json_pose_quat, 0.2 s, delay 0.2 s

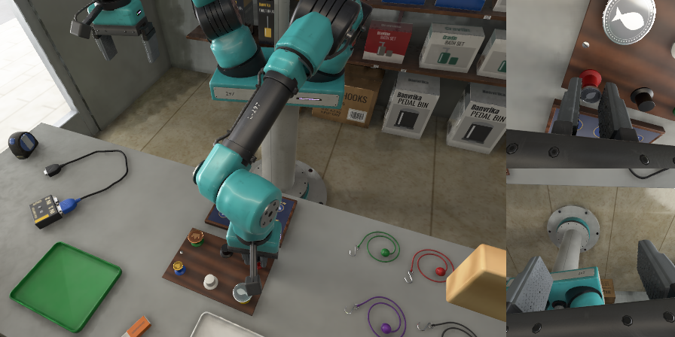R 495 -270 316, 0 0 -100, 0 -100 0, 94. L 795 56 45, -1 0 -100, -1 -100 0, 22. Camera 1085 135 641, -65 -16 -74, -19 98 -5
{"right": {"position": [0.495, -0.270, 0.316], "rotation": [0.000, -1.000, 0.000, 0.000], "gripper": 0.094}, "left": {"position": [0.795, 0.056, 0.045], "rotation": [0.002, -1.000, 0.005, 0.005], "gripper": 0.022}}

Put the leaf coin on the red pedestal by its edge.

{"right": {"position": [0.494, -0.270, 0.316]}, "left": {"position": [0.795, 0.056, 0.038], "rotation": [0.002, -1.000, 0.005, 0.004], "gripper": 0.033}}
